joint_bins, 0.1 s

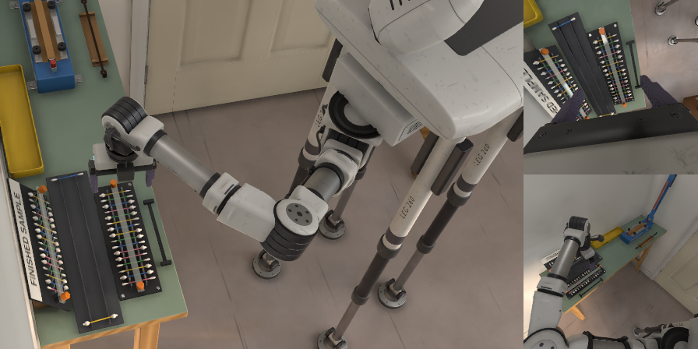R joints -29 109 80 100 70 96 41, 686 -198 980, 1 -1 -100, -91 42 -1, 100. Torso joints 548. Camera 1195 551 2441, -44 -34 -83, -77 62 15

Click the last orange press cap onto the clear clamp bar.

128 128 128 128 128 128 128 231 128
